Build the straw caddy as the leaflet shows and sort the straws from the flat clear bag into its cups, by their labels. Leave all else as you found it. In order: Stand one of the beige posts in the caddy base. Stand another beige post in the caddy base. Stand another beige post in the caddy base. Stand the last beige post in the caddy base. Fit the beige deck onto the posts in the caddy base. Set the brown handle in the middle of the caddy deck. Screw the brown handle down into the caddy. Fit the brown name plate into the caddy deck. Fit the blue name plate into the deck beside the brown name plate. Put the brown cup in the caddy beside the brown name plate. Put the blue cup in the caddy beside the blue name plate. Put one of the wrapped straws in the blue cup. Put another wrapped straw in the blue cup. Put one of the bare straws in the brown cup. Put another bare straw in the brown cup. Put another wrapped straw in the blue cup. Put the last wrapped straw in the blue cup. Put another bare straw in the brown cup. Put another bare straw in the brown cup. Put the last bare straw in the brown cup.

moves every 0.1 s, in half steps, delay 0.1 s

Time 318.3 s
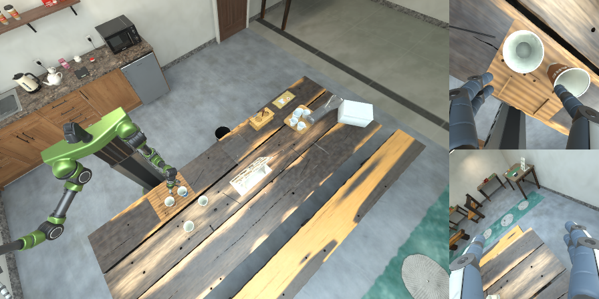C562 R219755198537551422409537481126t500425646i512574647m488574647e197809277 L359911371500600500463500407100t500559646i512442647m488442646e303881441

hold
B500499500
B500498500
B501497500
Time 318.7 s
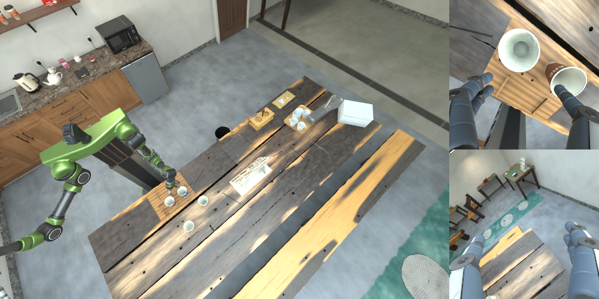C562 R219755197536551422409537481126t500425646i512574647m488574647e196809276 L358911369500600500463500407100t500559646i512442647m488442646e302881440

B501497500
B502495500
B502494500
B502494500
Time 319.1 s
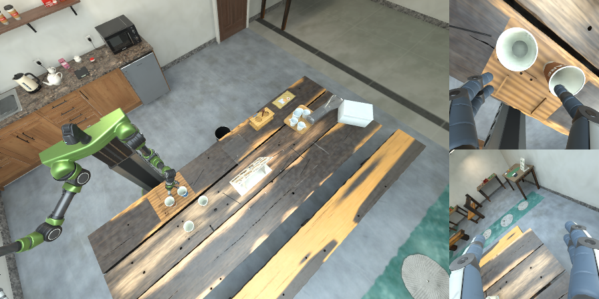C562 R217755195537551422409537482126t500425646i512574647m488574647e195809274 L357911368500600500463500407100t500559646i512442647m488442646e302881439

B502494500
B502492500
B502491500
B502491500
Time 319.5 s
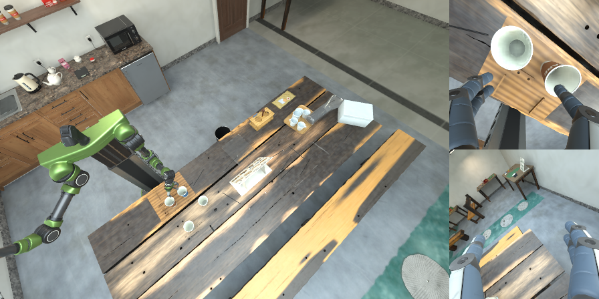C562 R216755193536551422409537481126t500425646i512574647m488574647e193809272 L356911366500600500463500407100t500559646i512442647m488442646e300881436

B503491500
B504490499
B504490499
B503490500
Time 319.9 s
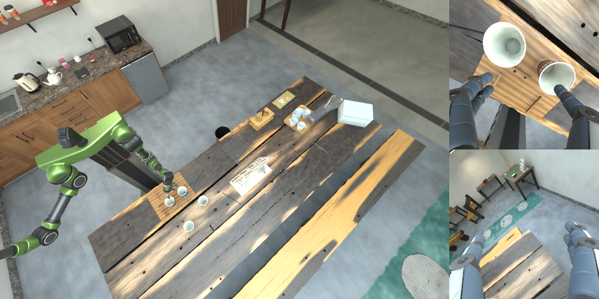C562 R214755190537551422409537482126t500425646i512574647m488574647e191809269 L353911363500600500463500407100t500559646i512442647m488442646e298881433

B503489500
B503489500
B503489500
B503489500
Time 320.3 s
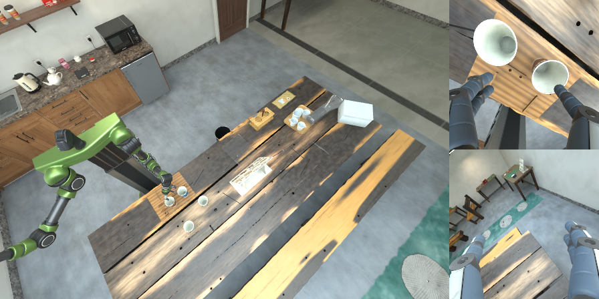C562 R211755187536551422409537482126t500425646i512574647m488574647e188809265 L351911359500600500463500407100t500559646i512442647m488442646e295881429

B504489500
B504490500
B503490500
B503490500
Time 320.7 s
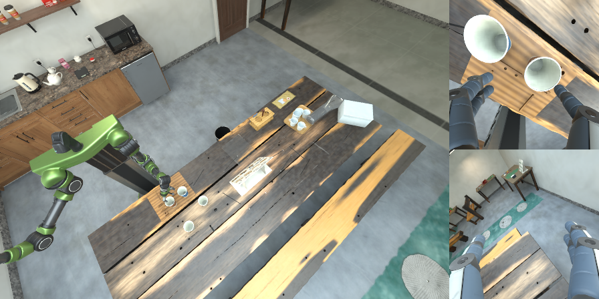C562 R208755182536551422409537482126t500425646i512574647m488574647e185809261 L348911355500600500463500407100t500559646i512442647m488442646e293881425

B503490500
B503491499
B502492499
B502493500
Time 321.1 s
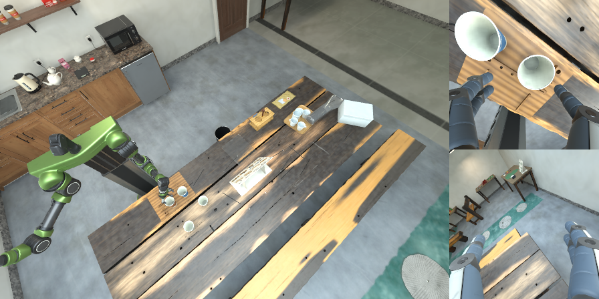C562 R205755179536551422409537482126t500425646i512574647m488574647e183809258 L346911351500600500463500407100t500559646i512442647m488442646e290881422

B502493500
B502494500
B502495500
B501496500
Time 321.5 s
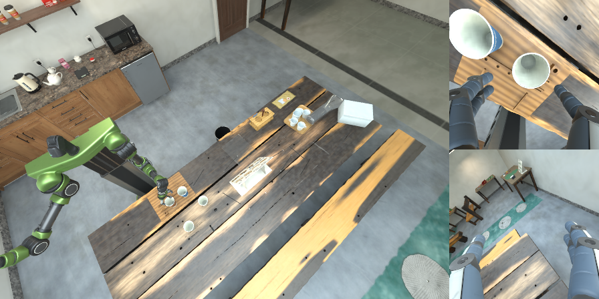C562 R204755176536551422409537482126t500425646i512574647m488574647e181809255 L344911349500600500463500407100t500559646i512442647m488442646e289881419

B501496500
B501497500
hold
hold
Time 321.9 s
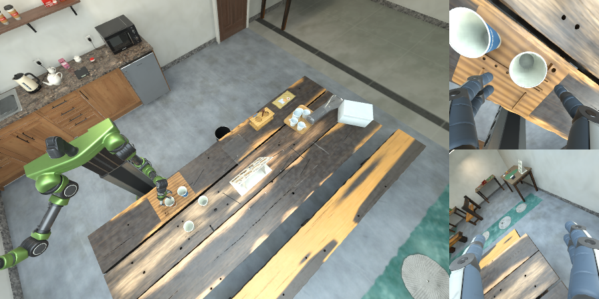C562 R203755175536551422409537482126t500425646i512574647m488574647e180809254 L343911347500600500463500407100t500559646i512442647m488442646e288881418

hold
hold
hold
hold
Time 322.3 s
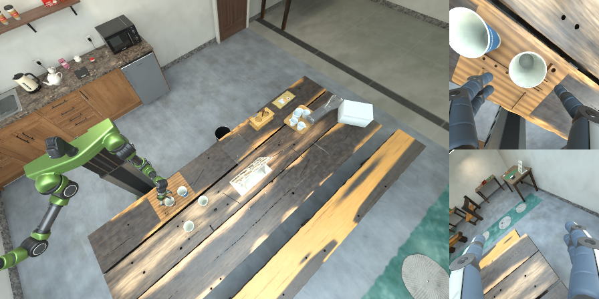C562 R203755175536551422409537482126t500425646i512574647m488574647e180809254 L343911347500600500463500407100t500559646i512442647m488442646e288881418

hold
hold
hold
hold
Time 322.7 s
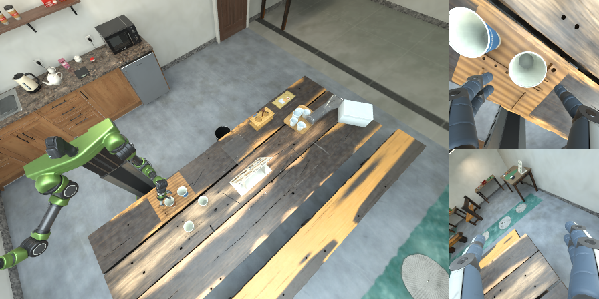C562 R203755175536551422409537482126t500425646i512574647m488574647e180809254 L343911347500600500463500407100t500559646i512442647m488442646e288881418

hold
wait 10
L503516498
L504534492500498500500
L506556488
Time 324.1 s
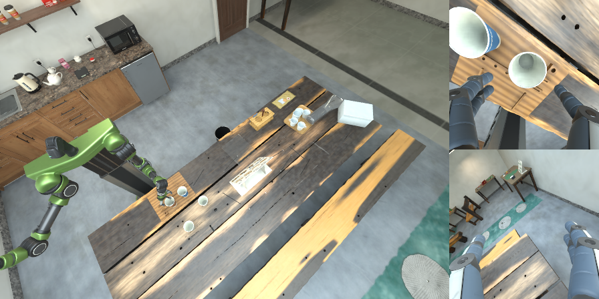C562 R203755175536551422409537482126t500425646i512574647m488574647e180809254 L343912347500600500463500407100t500559646i512442647m488442646e288881418

L506568488
L505570494
L503564498
L501550502
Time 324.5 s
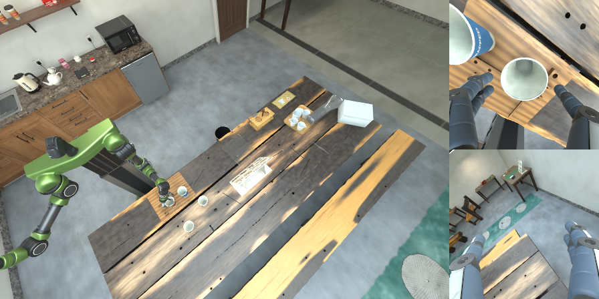C562 R203755175536551422409537482126t500425646i512574647m488574647e180809254 L344922345500600500464500407100t500559646i512442647m488442646e288881418

L500534503
hold
hold
hold
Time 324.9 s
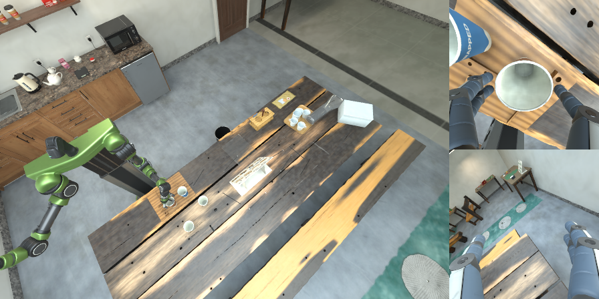C562 R203755175536551422409537482126t500425646i512574647m488574647e180809254 L344928345500600500464500407100t500559646i512442647m488442646e287881419

Lt500496500i500504500m500505500
Lt500489500i500512500m500512500
Lt500489500m500512500
Lt500499500i500501500m500501500
Lt500495500i500503500m500504500
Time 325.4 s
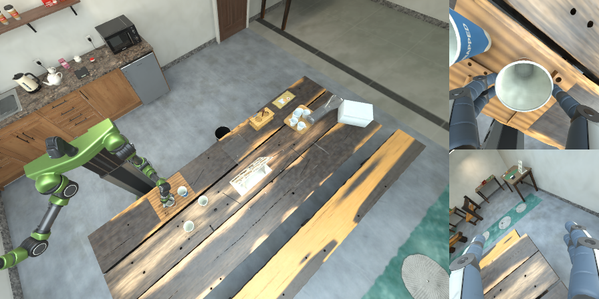C562 R203755175536551422409537482126t500425646i512574647m488574647e180809254 L344928345500600500464500407083t500551646i512451647m488451647e287881419

Lt500495500i500504500m500504500
Lm500505500
Lt500496500m500505500
Lt500496500i500503500m500505500
Lt500495500i500503500
Li500503500
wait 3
Lt500496500i500504500m500505500
hold
hold
